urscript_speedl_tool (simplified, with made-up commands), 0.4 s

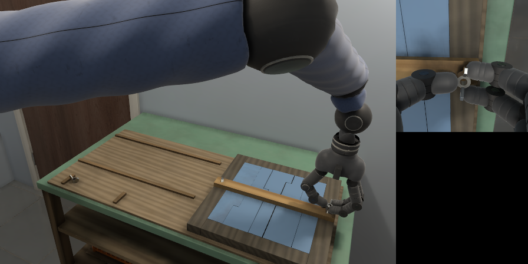R 348 583 681, -1 100 0, 88 1 -47, 6, tips 0 -16 158, 15 13 160, -15 12 159. Base. Camera 648, 1 47 88, 100 -1 0

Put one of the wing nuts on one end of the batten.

speedl(in_tool([0.000, 0.001, 0.008, -0.01, 0.00, -0.01]), a=5)
rq_move(255)
set_thumb([0.000, 0.000, 0.000])
set_index([0.000, 0.000, 0.000])
set_middle([0.000, 0.002, 0.003])
set_base([0.000, 0.000, 0.000])
